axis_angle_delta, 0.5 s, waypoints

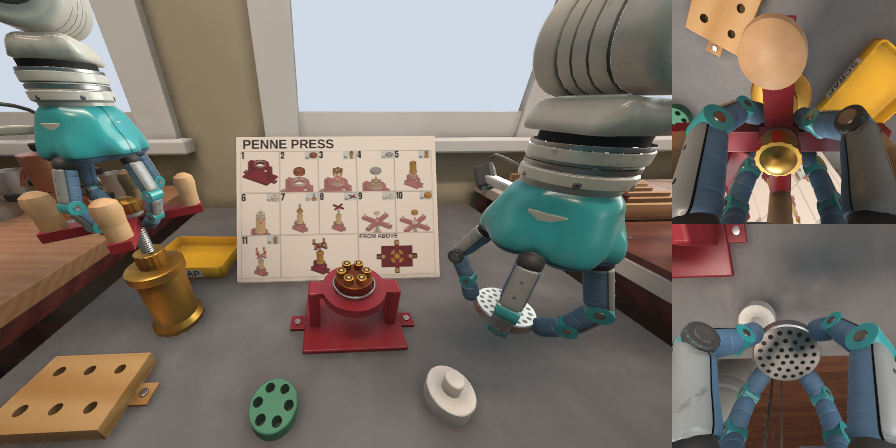R 324 -167 132, 0 -1 -100, -70 -72 1, 43, tips 0 -29 122, 32 0 122, 0 27 121, -25 0 122. L 423 257 181, 0 -1 -100, 22 97 -1, 29, tips 0 19 122, 23 0 122, 0 -23 122, -19 0 122. Base. Head 0 28. Camera 168 0 308, 88 0 -47, 0 -100 0

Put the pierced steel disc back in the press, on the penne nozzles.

right position: 5.9 9.8 0.2; rotation: -0.47 -0.88 -0.07 0.3; gripper: 2.8; thumb: 0.0 3.3 -1.9; index: -4.9 0.0 -3.6; middle: 0.0 -4.4 -3.4; ring: 4.4 0.0 -3.6
left position: 0.0 0.0 0.3; rotation: -0.96 0.27 0.04 0.1; gripper: 1.4; thumb: 0.2 -2.7 -1.8; index: -4.7 -0.5 -5.0; middle: 0.5 4.7 -5.1; ring: 3.7 -0.8 -3.0
base: 0.0 0.0 0.0
